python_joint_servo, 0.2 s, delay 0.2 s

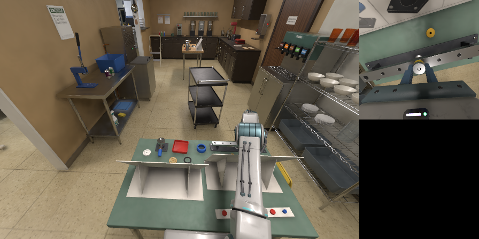R joints 14 69 -16 48 18 64 162, 719 -236 77, 2 0 -100, 16 99 1, 30. Torso joints 610. Base. Camera 10 155 795, 79 4 -61, 5 -100 0
arm.servo_j([0.237, 1.211, -0.283, 0.840, 0.306, 1.109, 2.831])
arm.gripper.move(0.030)
torso.move(0.610)
base.move(0.000, 0.000, 0.000)

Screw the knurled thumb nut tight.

arm.servo_j([0.186, 1.241, -0.433, 0.824, 0.464, 1.148, 3.010])
arm.gripper.move(0.000)
